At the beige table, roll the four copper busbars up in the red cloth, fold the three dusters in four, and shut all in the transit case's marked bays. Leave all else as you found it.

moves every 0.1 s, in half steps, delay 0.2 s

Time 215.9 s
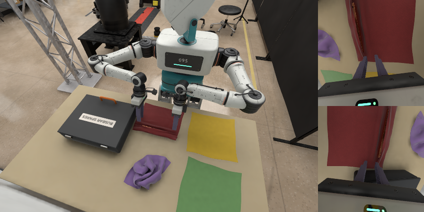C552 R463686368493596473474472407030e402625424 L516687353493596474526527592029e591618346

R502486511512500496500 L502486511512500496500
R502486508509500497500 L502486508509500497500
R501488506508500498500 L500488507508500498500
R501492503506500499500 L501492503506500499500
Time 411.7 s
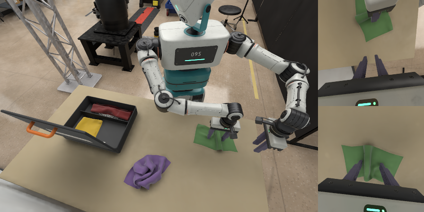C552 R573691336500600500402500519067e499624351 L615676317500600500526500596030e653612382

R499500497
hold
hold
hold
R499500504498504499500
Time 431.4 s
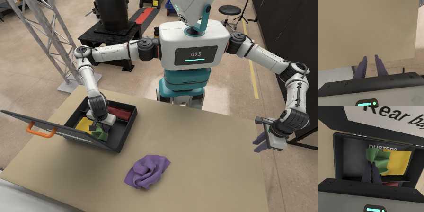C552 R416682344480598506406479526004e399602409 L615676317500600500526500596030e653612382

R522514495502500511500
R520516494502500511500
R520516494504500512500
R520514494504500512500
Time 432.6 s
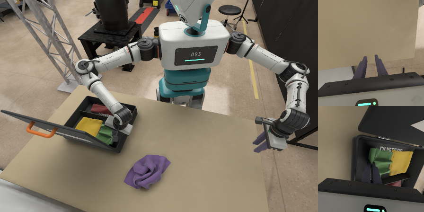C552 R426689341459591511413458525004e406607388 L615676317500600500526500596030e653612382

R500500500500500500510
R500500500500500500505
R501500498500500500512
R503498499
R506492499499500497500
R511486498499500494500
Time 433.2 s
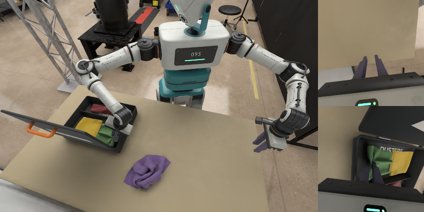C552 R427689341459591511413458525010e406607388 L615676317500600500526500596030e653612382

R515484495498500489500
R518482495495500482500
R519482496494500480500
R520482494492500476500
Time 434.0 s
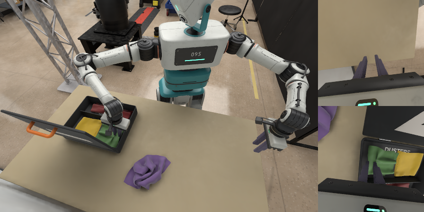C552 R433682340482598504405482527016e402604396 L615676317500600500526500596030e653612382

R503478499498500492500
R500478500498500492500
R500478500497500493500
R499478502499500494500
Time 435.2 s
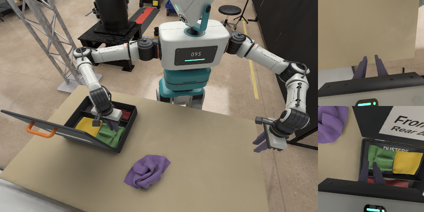C552 R433669340496600501404496527016e400602406 L615676317500600500526500596030e653612382

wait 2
R500502500500498500500
R497502501498494499504
R493502503499490497500
R490502505501486498508
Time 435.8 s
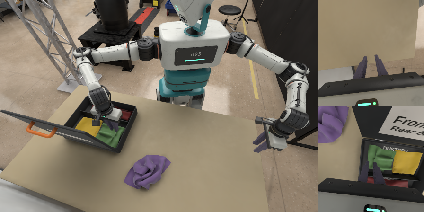C552 R433669340496600501404496526016e400602406 L615676317500600500526500596030e653612382

R487502506501480498500
R485504505499476497504
R485506505499474497500
R484506506498472499504
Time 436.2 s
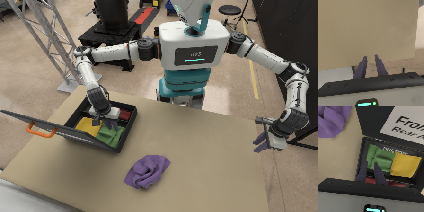C552 R430669341497600501401497515024e399602408 L615676317500600500526500596030e653612382

R486506507500472500500
R487506506501472498504
R485506505499472497500
R485506505498472499504
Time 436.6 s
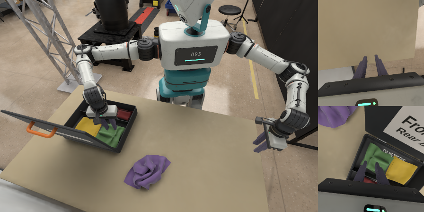C552 R427671343499600500400499494032e399601412 L615676317500600500526500596030e653612382

R487506506500472500500
R487506506500474500503
R488508504500474500500
R488508504500472500504
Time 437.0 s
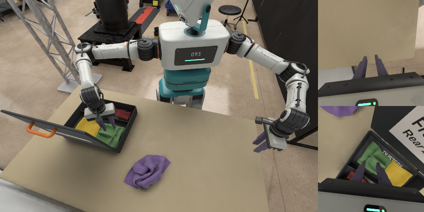C552 R424672344500600499403500475040e398601415 L615676317500600500526500596030e653612382

R490508505500472500500
R490508505500474500503
R488508504500474500500
R488508504500472500503
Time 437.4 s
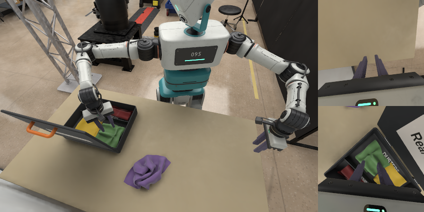C552 R421674345500600499412500453047e398601417 L615676317500600500526500596030e653612382

R490508505500472500500
R490508505500472500504
R490510505500472500500
R491512503499474502503
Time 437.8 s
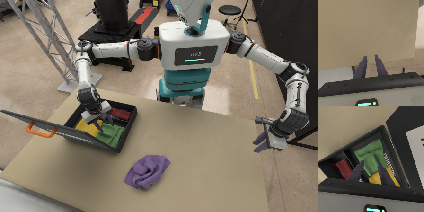C552 R419676346500600499424500435053e398600418 L615676317500600500526500596030e653612382

R489512502499474502500
R488514504500472500504
R490516505500472500500
R491516506500472500504
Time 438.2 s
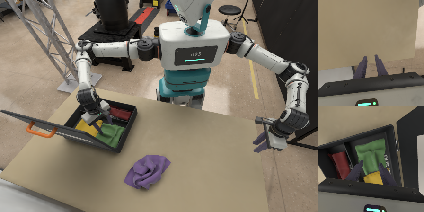C552 R417678347500600499439499420060e398600419 L615676317500600500526500596030e653612382

R490520505500470500500
R488524504500470500500e499506502
R491530503500474500500e498506499
R493532503500480500500e497504498
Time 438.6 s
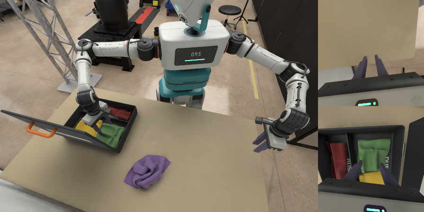C552 R414682348500600499459499409068e398600420 L615676317500600500526500596030e653612382

R496530502
R498524499500498500503
R500516500
R500510500
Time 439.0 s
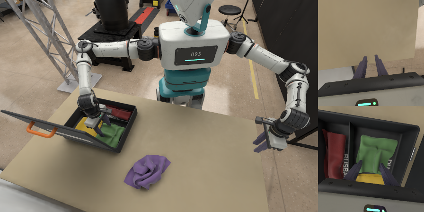C552 R413689349500600499473500404068e398601420 L615676317500600500526500596030e653612382

hold
R500502500500500500497
hold
hold
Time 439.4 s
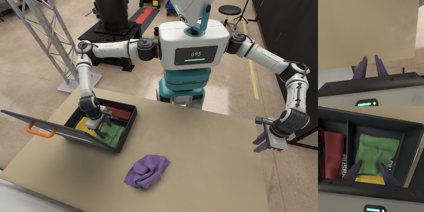C552 R413691348500600500473500404071e398601419 L615676317500600500526500596030e653612382

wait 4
R500502500500500500503
hold
hold
R502500501500500500506
R503502499
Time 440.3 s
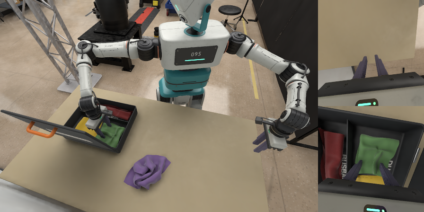C552 R413691348500600499473499404068e398601419 L615676317500600500526500596030e653612382

R507502497500500500504
R508502495
R507502497500500500504
R507502497
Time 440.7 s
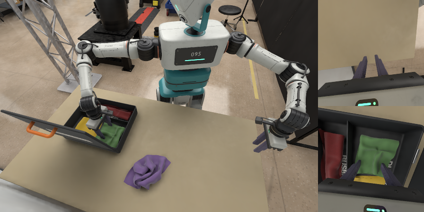C552 R413691348500600499473499404078e398601419 L615676317500600500526500596030e653612382

R507502497500500500505
R509502497
R509502497501500498504
R508502495
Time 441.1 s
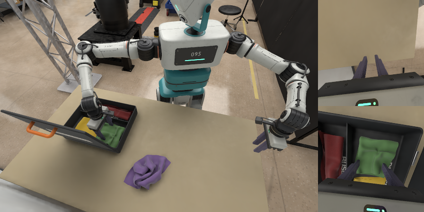C552 R414691348500600499473499404086e398601418 L615676317500600500526500596030e653612382

R508502495500500500504
R508502495
R507502497
hold
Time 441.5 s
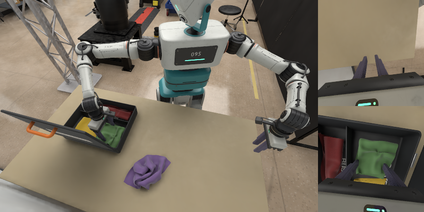C552 R416691347500600499473499404094e398601417 L615676317500600500526500596030e653612382

hold
hold
R500492500
R502482501501498498500
R502466501
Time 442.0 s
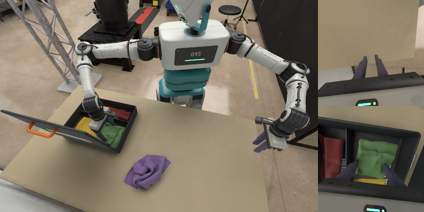C552 R417691347500600499473499404094e398601416 L615676317500600500526500596030e653612382

R503450499501500498494
R507428497501506498500
R512414496500514500485
R520418494500522500500
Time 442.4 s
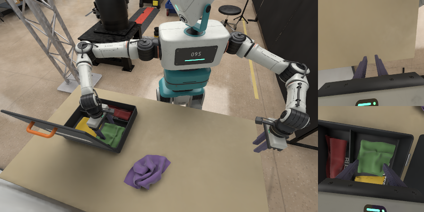C552 R417685347500600500473500404094e398601418 L615676317500600500526500596030e653612382

R528432494502528501494
R532456492502528501500
R534476489500528500495
R535486487500528500500
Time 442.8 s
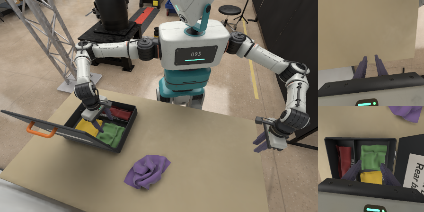C552 R420668346501600499461500408074e398600418 L615676317500600500526500596030e653612382

R537488488501528498496
R539490487501530498500
R543492485500530500495
R543494485500530500500
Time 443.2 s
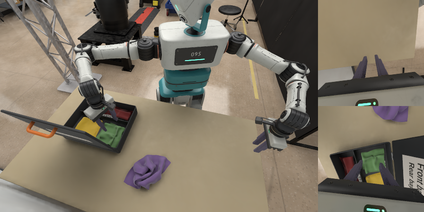C552 R429662343501600500440500420065e399601412 L615676317500600500526500596030e653612382

R541496484500530500496
R541496484500530500500
R541498484500530500496
R541500484500530500500
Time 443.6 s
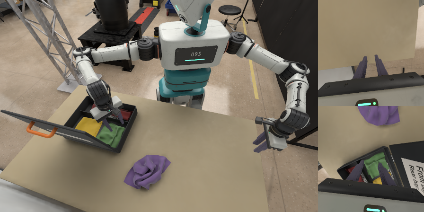C552 R438660340501600500423500436056e400601404 L615676317500600500526500596030e653612382

R540500483500528500496
R538500482498528499500e511496464
R536502481498530499497e511496464
R538504479500530500500e515500462
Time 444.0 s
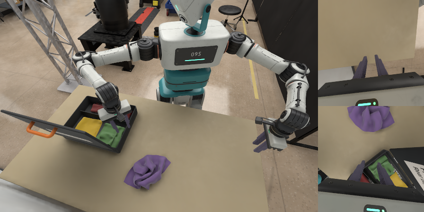C552 R447660336500600500410500456048e403602396 L615676317500600500526500596030e653612382

R537504476500528500496e516502460
R535504475500528500500e520502463
R535504475498530499497e520500463
R538506475498530499500
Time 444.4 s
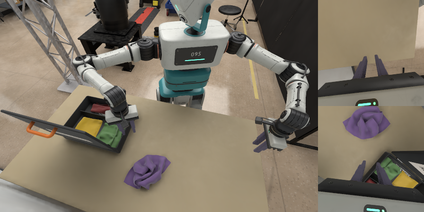C552 R456661331500600500403500477041e406602387 L615676317500600500526500596030e653612382

R538506475500528500497
R537508476500528500500
R535508475498528499500
R538508475498528499500
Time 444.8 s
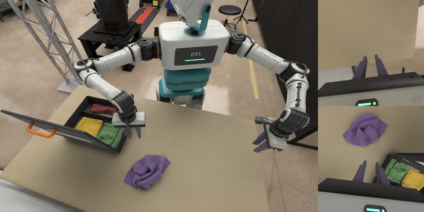C552 R464662326500600500400500500035e411602379 L615676317500600500526500596030e653612382

R538510475500530500496
R538514475500530500500
R535516475500526500500
R530514479500522500500
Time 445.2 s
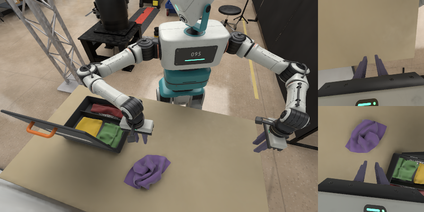C552 R472664320500600500403500522031e417603371 L615676317500600500526500596030e653612382

R524510485498518499500
R517508489498512499500
R510504492500508500500
R505502496
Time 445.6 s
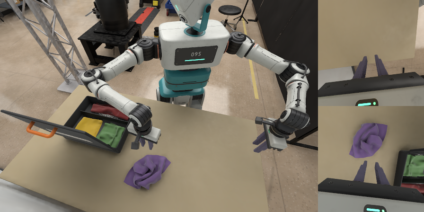C552 R479667315500600500408500539031e422604365 L615676317500600500526500596030e653612382

hold
hold
R503500499500502500500
R509502497500504500500
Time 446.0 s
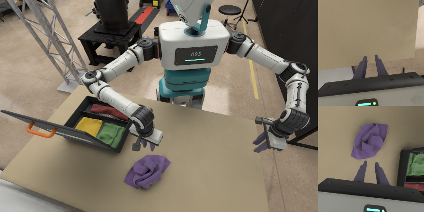C552 R480668314500600500410500543031e424605364 L615676317500600500526500596030e653612382

R519504493500506500500
R527506489500508500497
R534510484500510500500
R538514482497512501500
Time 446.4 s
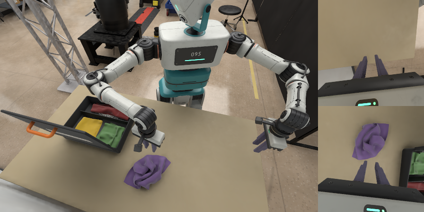C552 R483668313500600500411500546031e425605362 L615676317500600500526500596030e653612382

R541518481497512501500
R541520481500512500500
R540522483500512500500
R538524482498510499500
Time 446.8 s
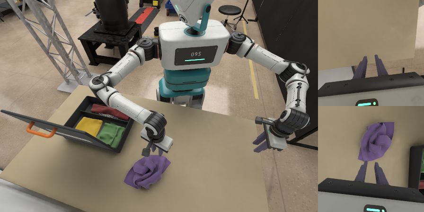C552 R492672309500600500416500554028e432606357 L615676317500600500526500596030e653612382

R538528482498510499500
R538532482500510500497
R534534484500508500500
R525534488
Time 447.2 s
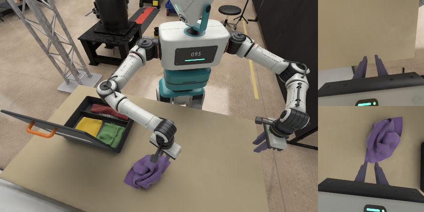C552 R500677305500600500420500561025e441609353 L615676317500600500526500596030e653612382

R514532493498502499500
R507528497
R499520497
R498514499
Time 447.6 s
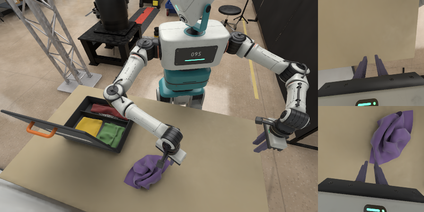C552 R505685303500600500422500563025e447613350 L615676317500600500526500596030e653612382

hold
hold
hold
R500502500e501494498
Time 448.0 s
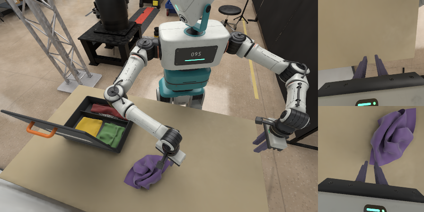C552 R505687303500600499422500563025e447614350 L615676317500600500526500596030e653612382

R497506501500498500500
R496512502
R494518501500496500500
R494520501
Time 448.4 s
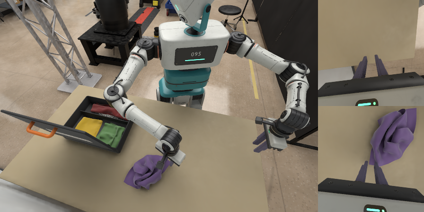C552 R505688303500600499422500562025e447613350 L615676317500600500526500596030e653612382

R494518501500498500500
R497514501
R497510501
hold
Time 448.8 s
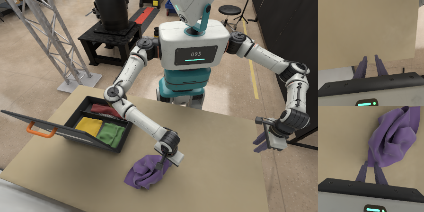C552 R504692303500600499421500561025e446615351 L615676317500600500526500596030e653612382

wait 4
R500504500
R500506500
R500506500
hold
R500508500
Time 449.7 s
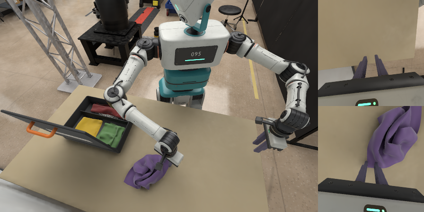C552 R503693303500600499421500561025e446616351 L615676317500600500526500596030e653612382

hold
R500506500
R500506500500498500497
hold
R500506500500500500500
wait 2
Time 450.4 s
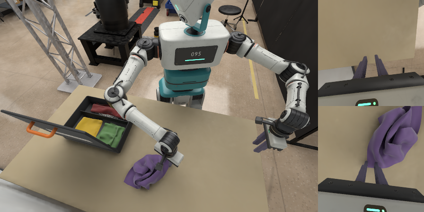C552 R503693303500600499420500560025e446616351 L615676317500600500526500596030e653612382

hold
R500508500500500500496
R500506500
hold
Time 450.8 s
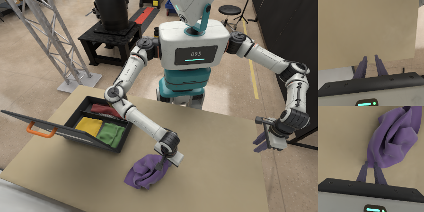C552 R503693303500600499420500560022e446616351 L615676317500600500526500596030e653612382

hold
R500506500500500500495
hold
hold
hold
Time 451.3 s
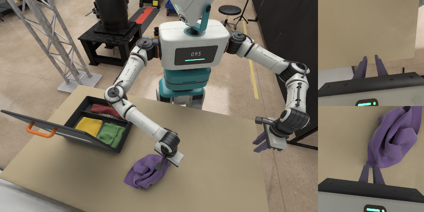C552 R503693303500600499420500560014e446616351 L615676317500600500526500596030e653612382

R500508500500500500495
hold
R499506502
hold
R500506500500500500495
hold
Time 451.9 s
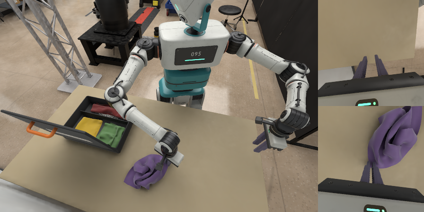C552 R503693303500600499420500560008e446616351 L615676317500600500526500596030e653612382

hold
hold
R499508502
hold
R499506502
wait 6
R499508502
hold
hold
R499506502
hold
hold
hold
hold
R499508502
hold
hold
R499506502
hold
hold
hold
hold
R499508502
hold
hold
R499506502
hold
hold
hold
hold
R499508502
hold
hold
R499506502
hold
hold
hold
R499508502
hold
hold
R499506502
hold
hold
hold
R499508502
hold
hold
R500500500
R499498502503502499513
R499494502
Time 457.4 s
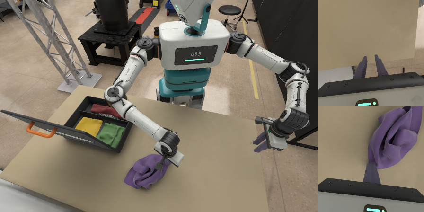C552 R504693303500600499420501560000e446616351 L615676317500600500526500596030e653612382

R499488502500502500530
R500488500500500500500
R500494500
hold
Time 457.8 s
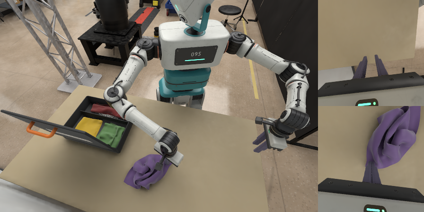C552 R503692303500600500421500561000e446615351 L615676317500600500526500596030e653612382

hold
R499500502
R496500502
R494500506
R493502507
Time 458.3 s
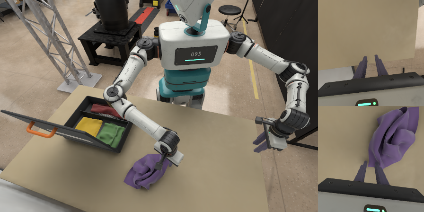C552 R503691303500600500421500561030e446615351 L615676317500600500526500596030e653612382

R493504507
R493508507
R497510505
R498512503
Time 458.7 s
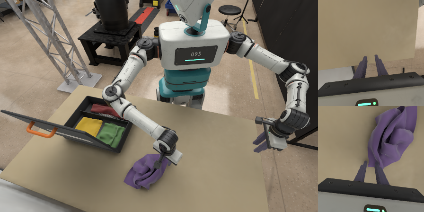C552 R502691305500600500421500561030e444615352 L615676317500600500526500596030e653612382

R499510502
hold
R500504500
hold
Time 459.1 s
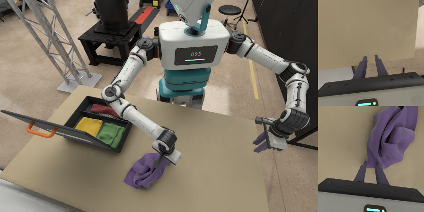C552 R501693306500600500421500561030e443616352 L615676317500600500526500596030e653612382

hold
hold
R500506500
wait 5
R500504500
R500504500500500500497
R500506500500500500497
hold
hold
R500504500500500500495
hold
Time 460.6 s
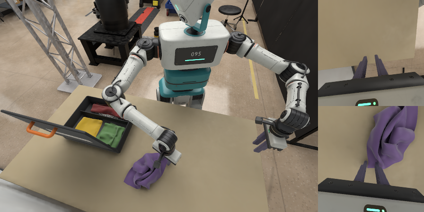C552 R501693306500600500421499561029e444616352 L615676317500600500526500596030e653612382

R500506500
hold
R500506500499500497495
hold
R500506500500500500500
